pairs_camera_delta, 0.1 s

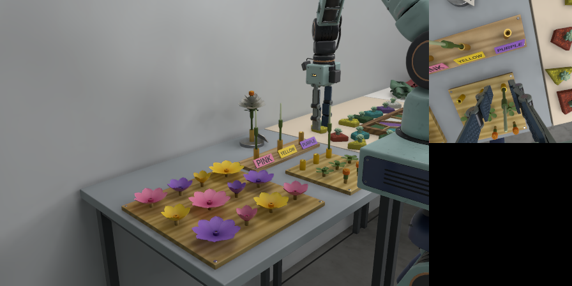R 336 -68 1296, 4 95 32, 74 -24 62, 37. Base. Camera 475, -4 -95 -32

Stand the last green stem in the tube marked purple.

position x=-1 y=+0 z=+0 rotation rx=-0.1 ry=+0.1 rz=-0.2 | base forward=+0 left=+0 turn_left=+0.0
